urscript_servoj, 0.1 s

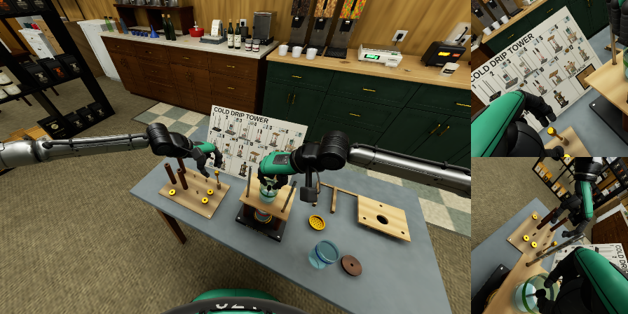R joints 66 63 -79 125 67 -49 -2, 402 -102 965, 11 -5 -99, 44 90 0, 7, tips 15 30 124, 16 60 125, 7 45 66, -9 41 59, -22 40 54. L joints 87 52 -104 107 68 -35 34, 481 82 942, -7 -15 -99, -83 56 -3, 36, tips 15 -21 124, 24 -73 125, 6 -72 125, -10 -40 66, -21 -40 59. Torso joints 332. Base. Head 0 43. Camera 103 0 1390, 70 0 -72, 0 -100 0
servoj([1.1505, 1.0967, -1.3747, 2.1898, 1.1662, -0.8594, -0.0311]) # right
rq_move(236) # right
set_thumb([0.015, 0.030, 0.124]) # right
set_index([0.016, 0.060, 0.125]) # right
set_middle([0.007, 0.045, 0.066]) # right
set_ring([-0.009, 0.041, 0.059]) # right
set_little([-0.022, 0.040, 0.054]) # right
servoj([1.5160, 0.8990, -1.8166, 1.8744, 1.1938, -0.6110, 0.5956]) # left
rq_move(159) # left
set_thumb([0.015, -0.021, 0.124]) # left
set_index([0.024, -0.073, 0.125]) # left
set_middle([0.006, -0.072, 0.125]) # left
set_ring([-0.010, -0.040, 0.066]) # left
set_little([-0.021, -0.040, 0.059]) # left
set_torso([0.332])
set_base([0.000, 0.000, 0.0000])
set_head([0.0015, 0.7516])

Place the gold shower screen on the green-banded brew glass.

servoj([1.1935, 1.1068, -1.3357, 2.2156, 1.2283, -0.9132, -0.0307]) # right
rq_move(239) # right
set_thumb([0.015, 0.032, 0.124]) # right
set_index([0.016, 0.063, 0.125]) # right
set_middle([0.007, 0.045, 0.068]) # right
set_ring([-0.010, 0.041, 0.061]) # right
set_little([-0.022, 0.040, 0.056]) # right
servoj([1.5160, 0.8997, -1.8166, 1.8753, 1.1934, -0.6110, 0.5959]) # left
set_thumb([0.015, -0.022, 0.124]) # left
set_ring([-0.010, -0.040, 0.065]) # left
set_base([0.000, 0.000, -0.0001])
set_head([-0.0014, 0.7499])
